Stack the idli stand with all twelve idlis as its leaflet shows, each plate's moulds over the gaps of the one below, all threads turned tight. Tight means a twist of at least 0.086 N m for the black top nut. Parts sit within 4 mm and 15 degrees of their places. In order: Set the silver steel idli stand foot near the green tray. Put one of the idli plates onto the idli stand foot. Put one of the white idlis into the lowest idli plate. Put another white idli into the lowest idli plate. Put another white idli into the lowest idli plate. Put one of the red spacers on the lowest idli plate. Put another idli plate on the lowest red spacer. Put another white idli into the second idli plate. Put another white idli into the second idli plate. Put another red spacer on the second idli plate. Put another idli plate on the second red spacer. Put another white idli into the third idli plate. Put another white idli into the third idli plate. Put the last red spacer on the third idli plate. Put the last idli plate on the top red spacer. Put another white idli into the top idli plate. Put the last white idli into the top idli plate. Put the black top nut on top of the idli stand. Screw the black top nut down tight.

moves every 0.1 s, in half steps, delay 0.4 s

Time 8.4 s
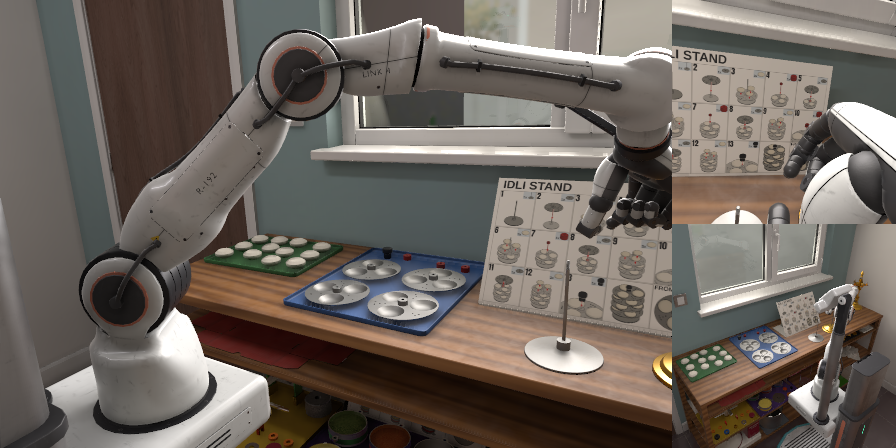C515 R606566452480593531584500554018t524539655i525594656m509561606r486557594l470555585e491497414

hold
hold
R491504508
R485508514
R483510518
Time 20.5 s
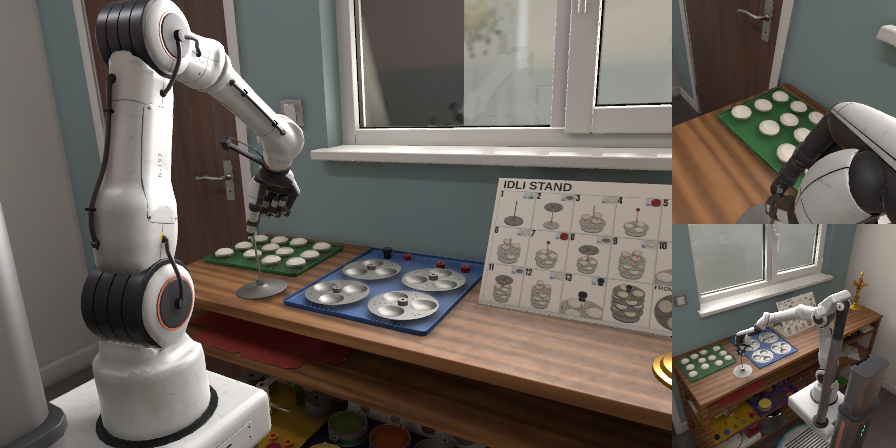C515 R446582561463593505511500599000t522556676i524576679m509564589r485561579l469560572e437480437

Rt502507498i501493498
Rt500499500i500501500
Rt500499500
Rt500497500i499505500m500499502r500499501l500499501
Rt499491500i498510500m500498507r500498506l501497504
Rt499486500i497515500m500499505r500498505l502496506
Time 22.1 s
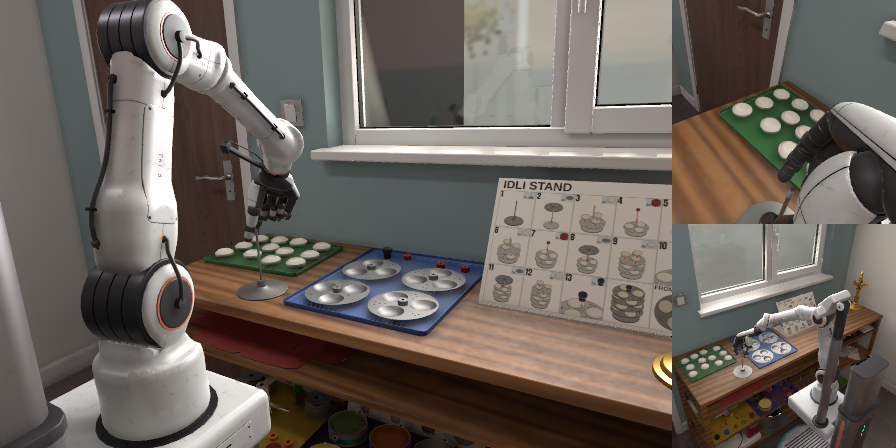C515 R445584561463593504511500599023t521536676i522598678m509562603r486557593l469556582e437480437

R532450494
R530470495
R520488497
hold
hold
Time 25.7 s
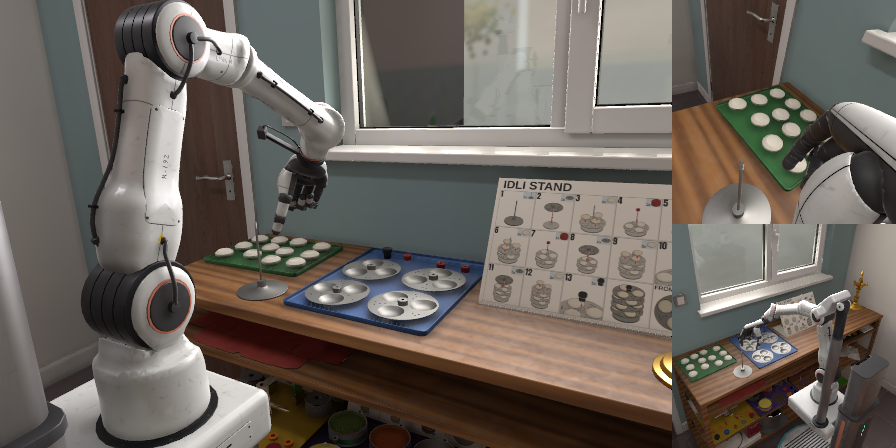C515 R465577553462593499498500600058t522510677i522616678m509562605r486557594l469556585e443481438

R547524473499486498500t501507485i501497498
R547522473499486498500t500504490i500496500
R547522473500484500500t501507493
R547522473500484500500t499501501i500498499
R547524473498486501500t500507499i501492497m500500497r500500497l501500498
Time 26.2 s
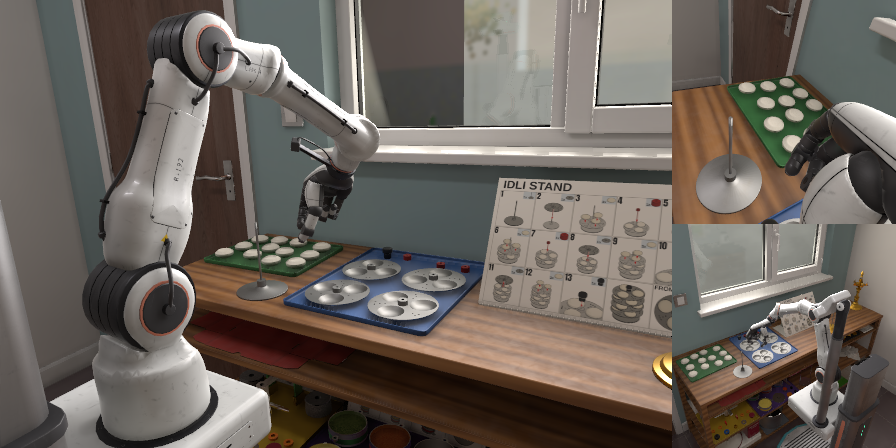C515 R478584546463593494483500599031t523528664i524597657m509562605r486557594l469556585e451484444

R545522474498486501500t501502498i500499500m499500500r500500501l501500500
R547522473500486500500i500502501m500500501r500500501
R547522473499486498500t501500498m500500502
R545522474499484498500t501503499
R545522474498484501500
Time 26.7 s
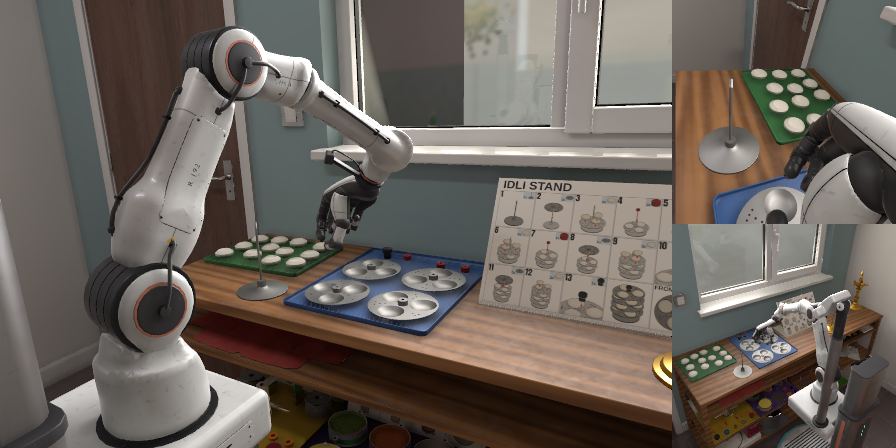C515 R491590539464593489470500595020t522535657i525591655m509562604r486557592l470556584e461489448

R547522473498486501500t500502500
R547524473499486498500
R544524472499484498500
R547522473498484501500
R547522473498486501500
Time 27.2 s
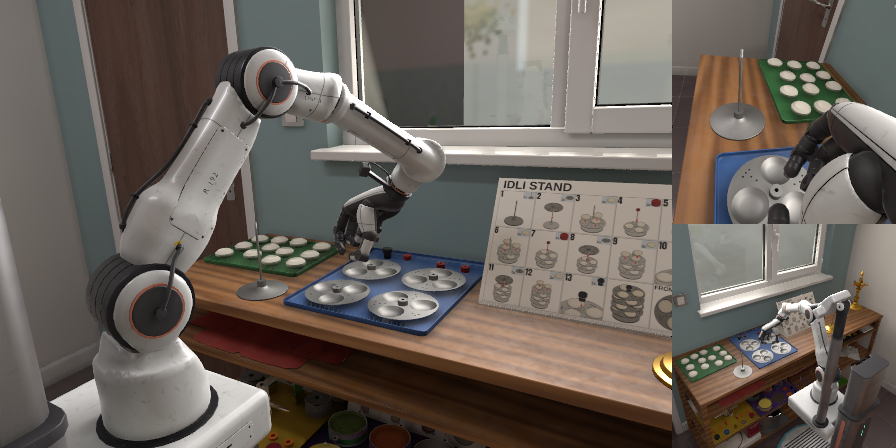C515 R504597531466593484456500590019t524538654i524595656m509562605r486557594l470556585e471497452

R547524473499486498500
R545522474499486498500
R543522475500486500500
R545522474500486500500
R542522473497486499500
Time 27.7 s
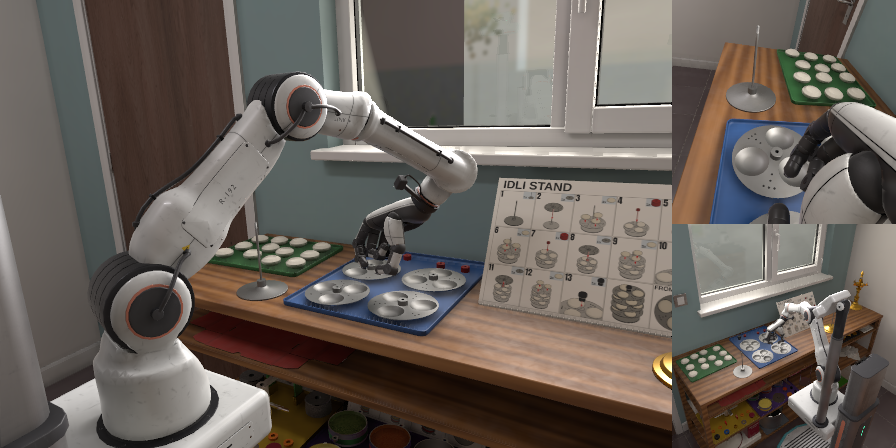C515 R517604524468593479444500583019t524538655i524595656m509562605r486557594l470556585e481506455

R536518478497488499500
R529516482500490500500
R519510488500492500500
R510504494
R502500496499498498500
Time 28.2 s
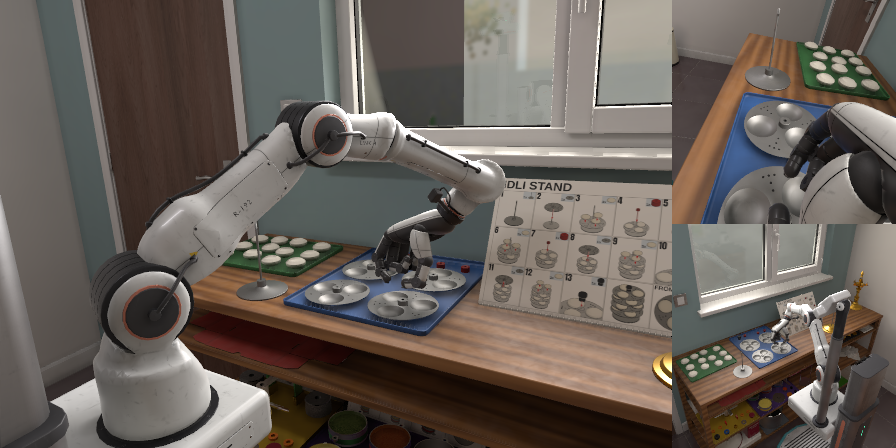C515 R529610517472593475434500575019t524538655i524595656m509562605r486557594l470556585e491517457

R501500497
hold
hold
hold
hold
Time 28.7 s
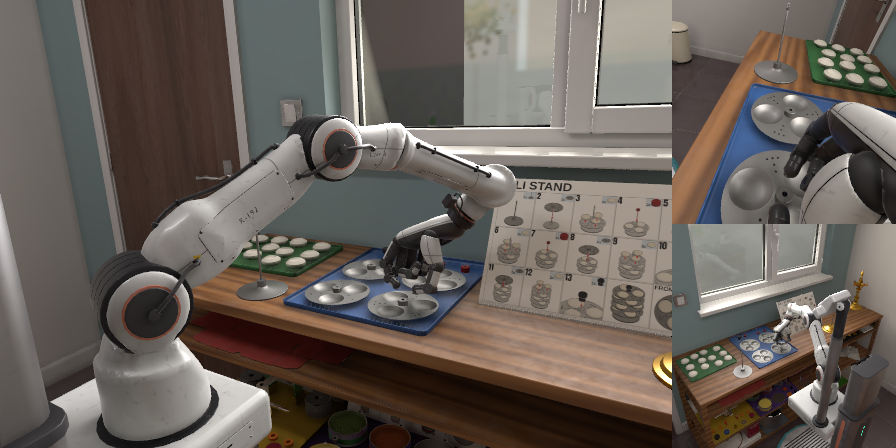C515 R534612515473593474430500572019t524538655i524595656m509562605r486557594l470556585e494522458

R497496499
hold
R497498499
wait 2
R491510508
R486522516
R487528513
R493528504
R497526499
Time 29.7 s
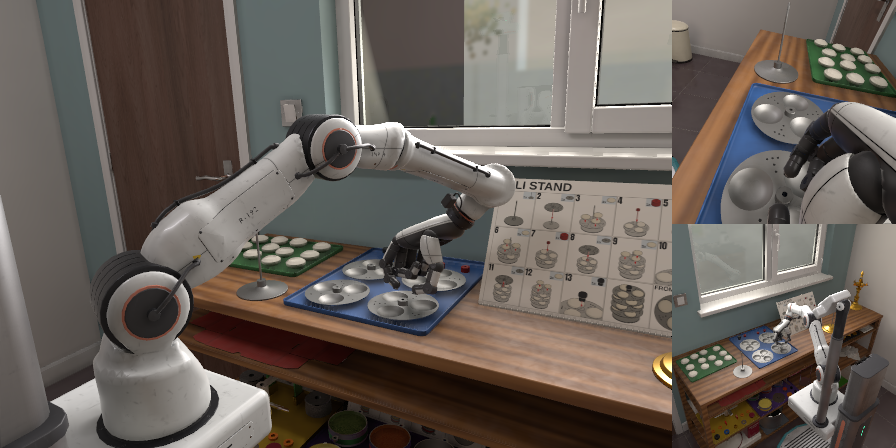C515 R533612515473593474430500572019t524538655i524595656m509562605r486557594l470556585e494522458

R499522498
R499512498
hold
hold
Rt500501501i500497500
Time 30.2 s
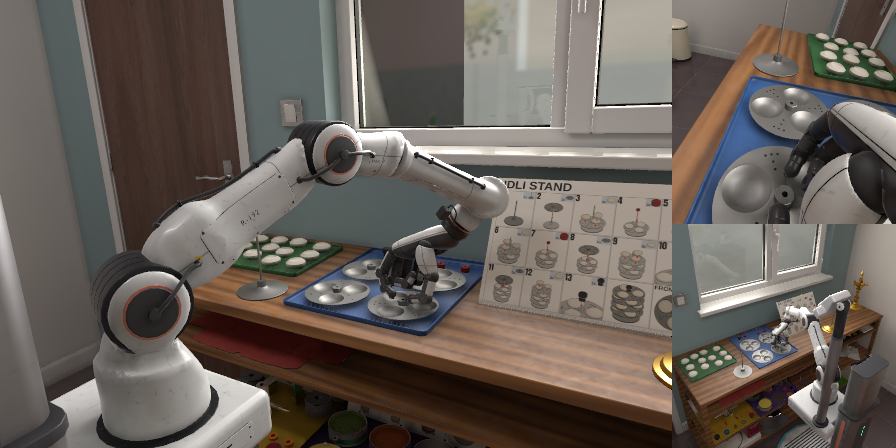C515 R531619517473592473430500572019t524538655i524595656m509562605r486557594l470556585e495525460

Rt500504500i500495500
hold
Ri501495500
Rt500502500i501495500
hold
Rt500503500i500495500
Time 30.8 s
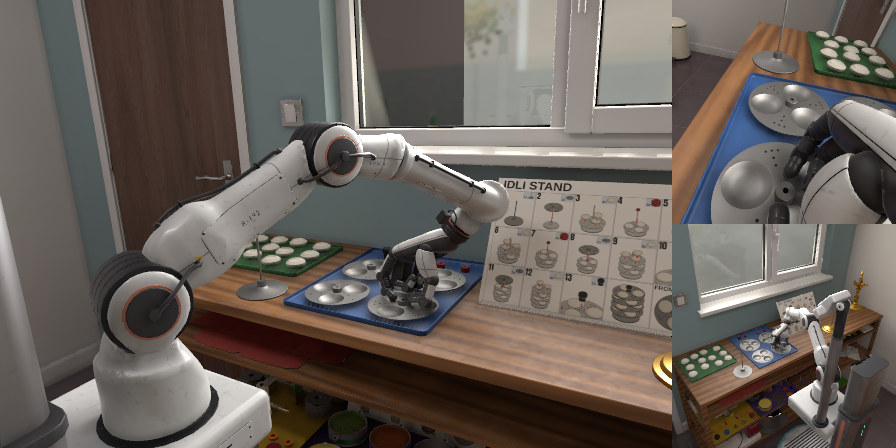C515 R531621518473593474430500572018t524539654i524594656m509562605r486557594l470556585e495525460

Ri500496501
Rt500498501i500496501
Rt500499500i499500500
Rt500505498i500496497m500500498r500500498l500500498
Rt501512496i502491495m500499495r500500496l500500496
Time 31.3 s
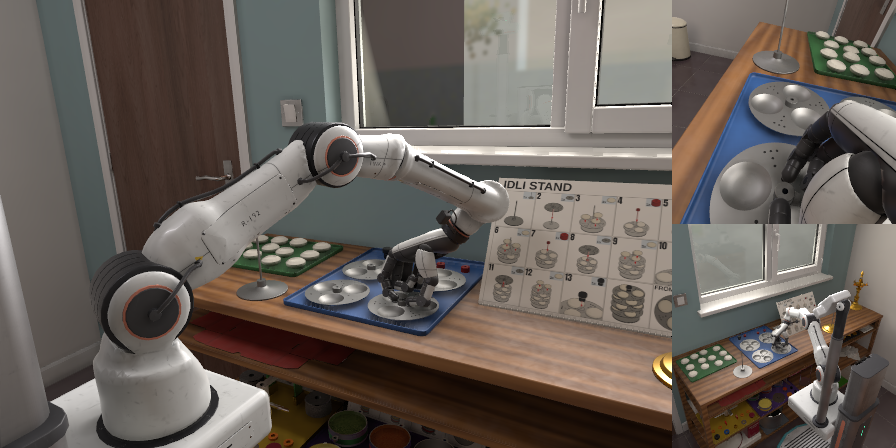C515 R531621518473593474430500572009t525544654i525586656m509562605r486557594l470556585e495525460

Rt501515495i502487494r500500496l501500496
Rt501513495m500500495r500500496l501501496
Rt501514495i502486494m500500495r500500496l501501496
Rr500501496
Rm500500496r500501496l500501497
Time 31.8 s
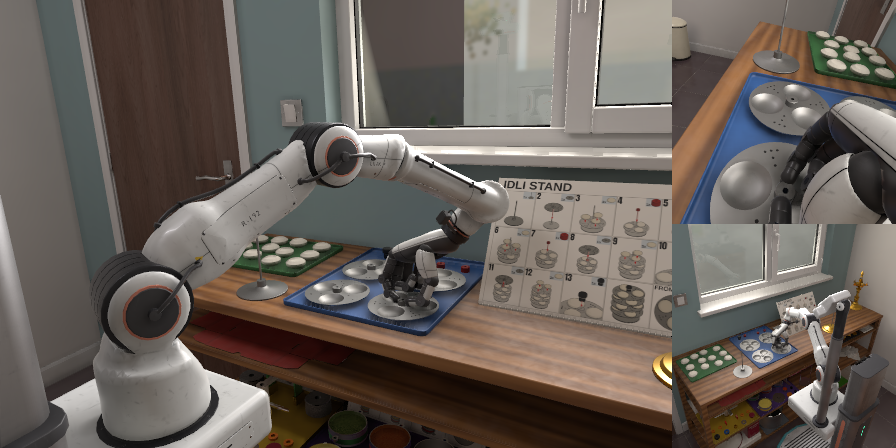C515 R531621517473593474430500572005t525546653i526583656m509562602r486557591l470556582e495525460

R498498497m500500496r500501496l500501497
R498490497
R497476499t501512495i502488494m500501496r500501497l500501497
R484454508500502500500t501510496i502490495r499501497
R467438516500508500500t501509496i502491495m500501497r499502498l500501498
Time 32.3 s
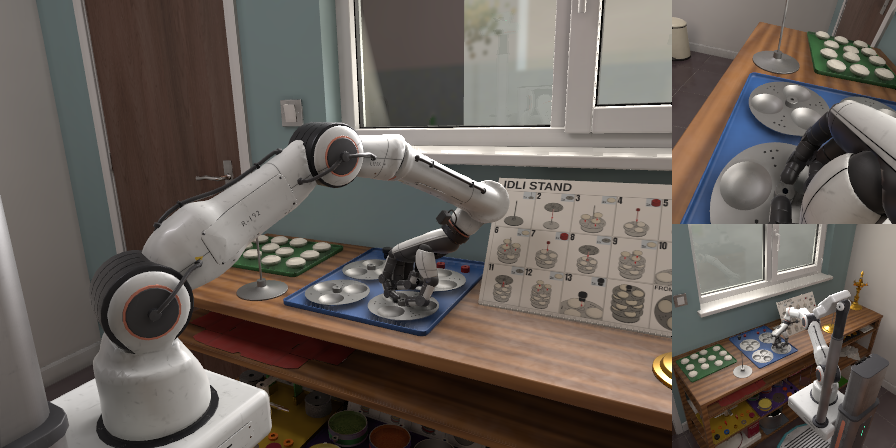C515 R531621518473593474430500572005t525546654i525583656m509562595r486558585l470557576e495525460

R447432524500516500500t501507497i501493496m500502498r499502498
R434430530500522500500t501509497i501491496r500502499l500501499
R425430535500524500500t501510496i502490495r500502499
R425434535500526500500t501512495i502488494
R425436535501526502500t502513494i503487493
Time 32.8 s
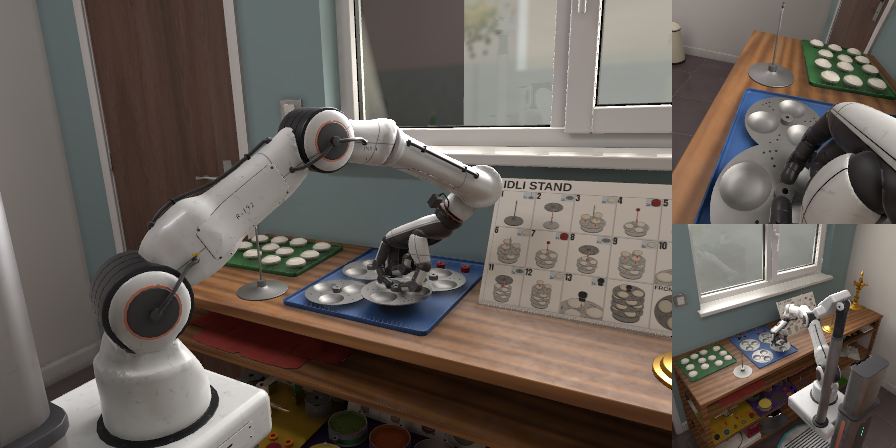C515 R527611520472593475433500575005t524546654i526583656m509563590r486559580l469559573e491519459

R425436535503526501500t502514494
R423436536503526501500i503486493
R422438537502526499500
R421440535502526499500
R417442538501528502500
